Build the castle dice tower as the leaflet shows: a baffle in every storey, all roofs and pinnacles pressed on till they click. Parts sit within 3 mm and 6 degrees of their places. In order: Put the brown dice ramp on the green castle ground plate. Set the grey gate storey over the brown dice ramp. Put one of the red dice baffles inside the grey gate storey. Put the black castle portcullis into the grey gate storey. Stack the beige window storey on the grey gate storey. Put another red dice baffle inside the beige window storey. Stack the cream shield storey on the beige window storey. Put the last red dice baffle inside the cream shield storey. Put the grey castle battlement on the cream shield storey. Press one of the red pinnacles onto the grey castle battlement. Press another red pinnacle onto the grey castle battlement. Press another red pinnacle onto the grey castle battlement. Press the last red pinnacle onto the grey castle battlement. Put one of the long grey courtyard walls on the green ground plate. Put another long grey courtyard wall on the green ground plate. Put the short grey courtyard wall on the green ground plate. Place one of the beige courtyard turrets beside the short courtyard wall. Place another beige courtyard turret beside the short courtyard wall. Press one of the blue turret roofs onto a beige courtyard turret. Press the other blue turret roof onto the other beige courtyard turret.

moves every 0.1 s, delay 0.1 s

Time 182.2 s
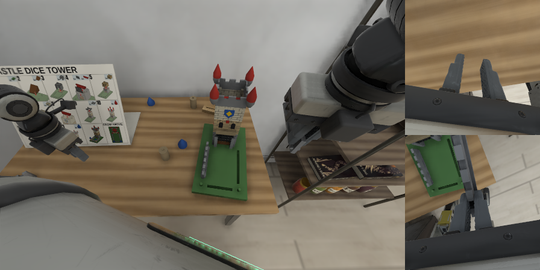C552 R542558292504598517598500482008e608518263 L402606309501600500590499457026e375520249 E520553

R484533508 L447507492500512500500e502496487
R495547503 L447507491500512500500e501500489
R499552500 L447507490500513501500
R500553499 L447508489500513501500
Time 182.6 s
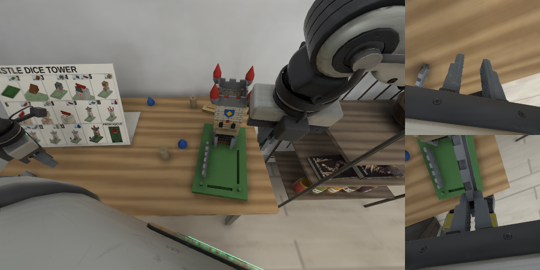C552 R533568297503598519599500485008e602522271 L379609305501600500581499442026e376518243 E520553

R500553500 L448509488500512501500
R500553500 L449510487500512500500
R500553500e500535495 L452511486500511500500
R500552500 L462512488
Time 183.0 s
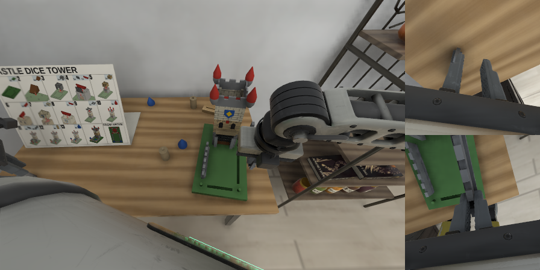C552 R533592296503598519599500485008e602536270 L356614300501600500569499428026e376520242 E520553

R501550499 L474512491500502501500
R501544500 L486508496
R500536500
R500521500
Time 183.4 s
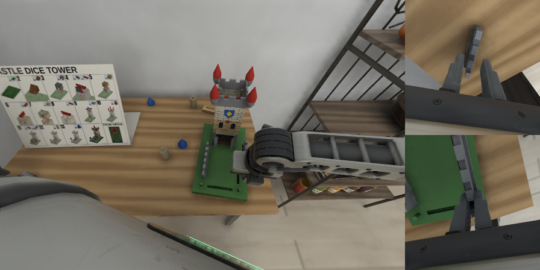C552 R534614296503598519599500485008e601549268 L343618296500600500565500424026e375524244 E520553

hold
hold
hold
hold
R495501505
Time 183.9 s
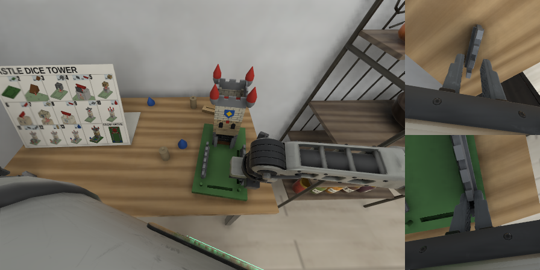C552 R534619296503598519599500485008e600552267 L343618296500600500565500424026e375524244 E520553

R491502510
R492503508
R497504503
R500504500501499500500
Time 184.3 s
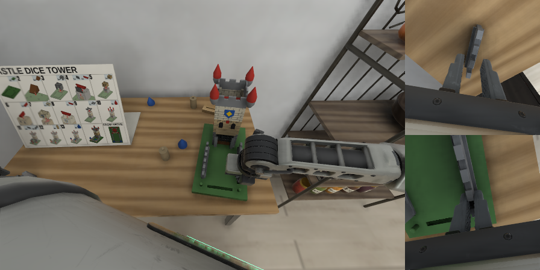C552 R531620299503598519599500485008e598553269 L344618296500600500565500424026e375524244 E520553

R500504499
R501503499
hold
R502502500
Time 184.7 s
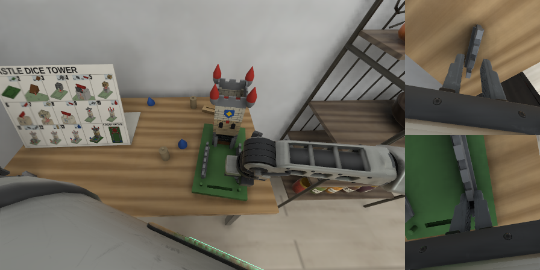C552 R531621299503598520599500486008e597553269 L343618296500600500565500424026e375524244 E520553

R502502500
hold
R500502500
R500501499
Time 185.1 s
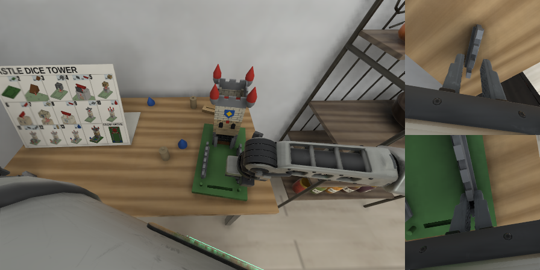C552 R531622299503598520599500486008e598554268 L343618296500600500565500424026e375524244 E520553

R499501498
hold
R499501499499500500500 L500501500
R499501500497500501500 L501509500
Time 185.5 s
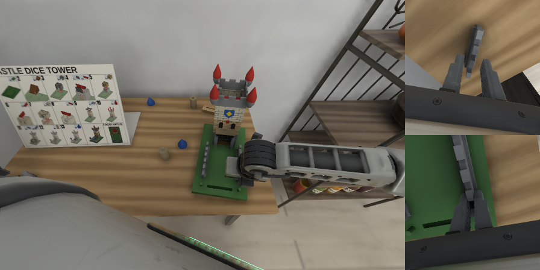C552 R531622299503598520599500486008e597554268 L343618296500600500565500424026e375524244 E520553

R499502500496500501500 L502517501
R500503500497500501500 L502520502
R500504500498500500500 L500518501
R500502500499500500500 L500511500
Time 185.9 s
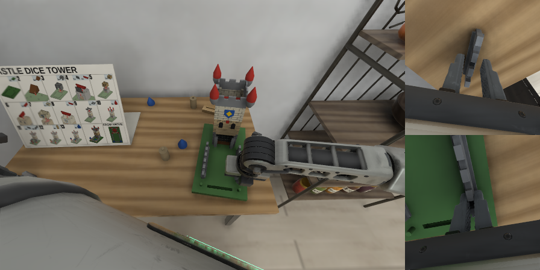C552 R531623299502599515599500486008e597554268 L344624296500600500565500424026e375526247 E520553

L500504500
hold
L500500500500500500474
hold
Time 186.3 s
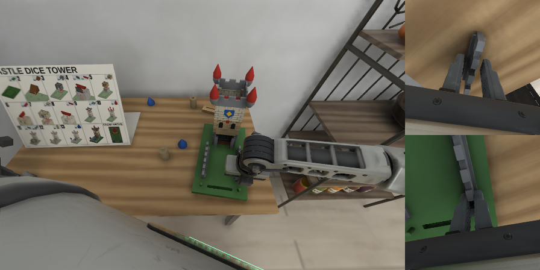C552 R531624299502599514599500486008e597554269 L344627296500600500565500424026e375528249 E520553

hold
hold
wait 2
R500502500500500500510
hold
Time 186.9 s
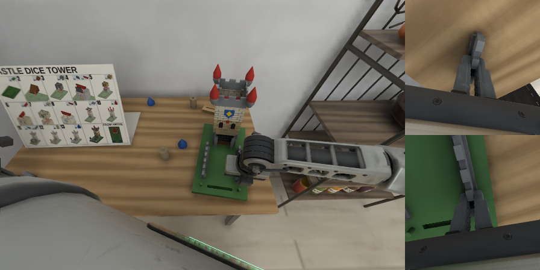C552 R531624299502599514599500486008e597554269 L344627297500600500565500424008e375528249 E520553

hold
hold
R500493500 L502495501
R500481500e503488503 L506485503
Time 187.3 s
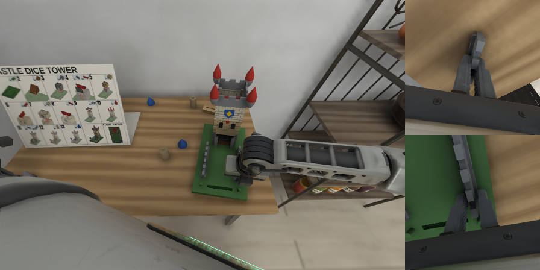C552 R531624299502599514599500486018e597554269 L344627296500600500565500424008e375528249 E520553

R502467501499500500500e505479505 L517480507500501500500e502491488
R504456502 L533481514501504499500
R512454504497500500500 L545484518501506499500
R525458508496500501500 L550486517500507499500
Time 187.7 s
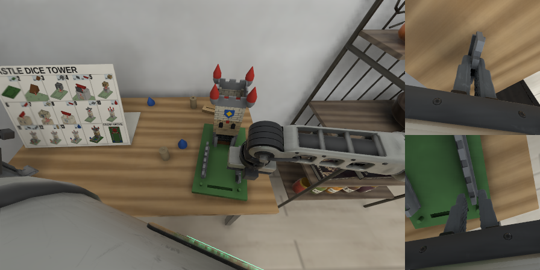C552 R532611299502599514599500486018e599547270 L352620300500600501563500423008e375524245 E520553

R537467512496500501500 L552486516500508499500
R544478515496500500500 L552486514500508499500
R548488517496500500500 L552487513500508499500e500497505
R550495518496500501500 L553488511501508499500e500501507
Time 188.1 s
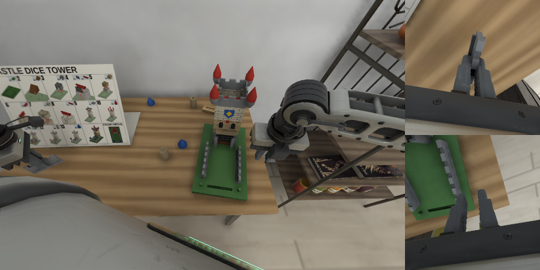C552 R546596304501600508599500486018e608538264 L374614307501600501554500416008e375520246 E520553

R551500518496501501500 L554488509501507499500e499502507
R550506517496501500500 L554488508500507499500e499504514
R542511514497500500500 L554489507500508499500
R530515511 L554489505500508499500
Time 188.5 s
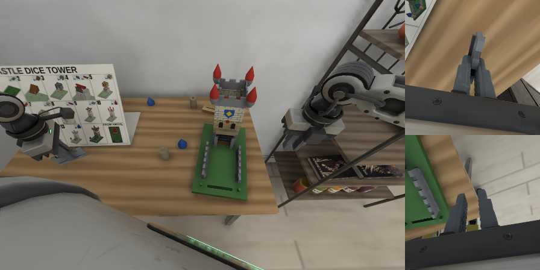C552 R568596312500600502599500485018e615536256 L397608311502600501545500410008e375520250 E520553

R517513506499500499500 L554489503500508498500
R507507502 L554490502500508498500
L554491501500508499500
L555491499500508499500
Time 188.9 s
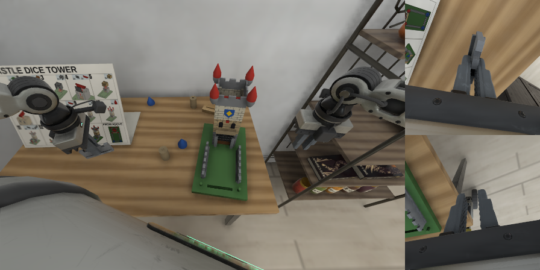C552 R577600314500600499599500485018e615537255 L421603313504600501533500406008e375522260 E520553

L555491497500508499500
L555492496500508499500
L554493495501508499500
L554494493500507499500e526512552
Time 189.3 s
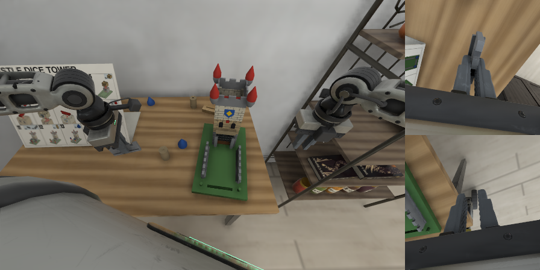C552 R577600315500600500599499485018e615537255 L445599311505600501522500402008e380528279 E520553

L555495491500507499500
L554496490500508499500
L554499487500508498500
L554500486500508498500
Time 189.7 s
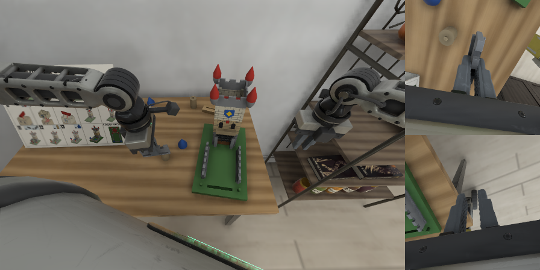C552 R577601314501600500599499485018e615537255 L469597308506600501510500401008e394534301 E520553

L553502485500508499500e556511539
L553505483500508499500e559510533
L551510482500508499500
L549516480500508499500
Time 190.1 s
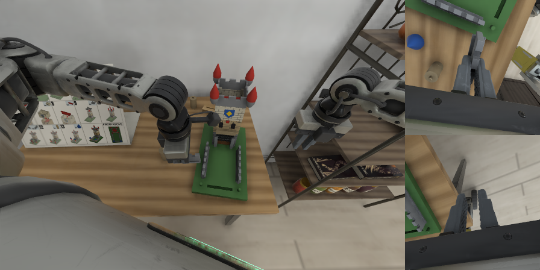C552 R577601314501600500599499485018e615537255 L492598301507600500498500400008e418539319 E520553

L544523481500507498500
L537532482500507498500
L526536486500505499500
L514534492
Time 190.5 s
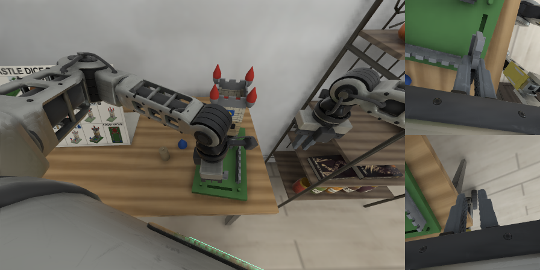C552 R577601315501600500599499485018e615537255 L511608293508600499488500401008e441548323 E520553

L505524497
L501511499
hold
hold
